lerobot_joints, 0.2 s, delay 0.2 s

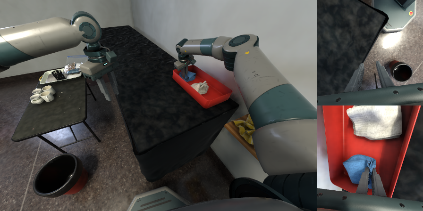R joints 100 27 -123 50 -86 68 12, 848 -416 39, 22 -30 -93, -17 92 -34, 10. L joints 102 27 -86 102 102 -97 -55, 572 86 182, 0 0 -100, -75 66 0, 39. Torso joints 547. Base. Head -14 46. Camera 135 -21 523, 67 -17 -72, -25 -97 0
{"right_j1.pos": 99.6, "right_j2.pos": 26.5, "right_j3.pos": -123.4, "right_j4.pos": 49.8, "right_j5.pos": -86.3, "right_j6.pos": 67.8, "right_j7.pos": 12.1, "right_grip.pos": 8, "left_j1.pos": 101.7, "left_j2.pos": 26.7, "left_j3.pos": -85.7, "left_j4.pos": 102.3, "left_j5.pos": 102.0, "left_j6.pos": -97.0, "left_j7.pos": -54.8, "left_grip.pos": 30, "t1.pos": 546.9, "forward.pos": 0.0, "left.pos": 0.0, "turn_left.pos": 0.0, "pan.pos": -14.4, "tilt.pos": 45.8}

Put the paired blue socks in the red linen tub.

{"right_j1.pos": 98.6, "right_j2.pos": 26.6, "right_j3.pos": -122.6, "right_j4.pos": 49.1, "right_j5.pos": -85.3, "right_j6.pos": 67.2, "right_j7.pos": 11.4, "right_grip.pos": 4, "left_j1.pos": 101.7, "left_j2.pos": 26.7, "left_j3.pos": -85.7, "left_j4.pos": 102.3, "left_j5.pos": 102.0, "left_j6.pos": -97.0, "left_j7.pos": -54.8, "left_grip.pos": 30, "t1.pos": 546.9, "forward.pos": 0.0, "left.pos": -0.1, "turn_left.pos": 0.0, "pan.pos": -14.3, "tilt.pos": 45.8}
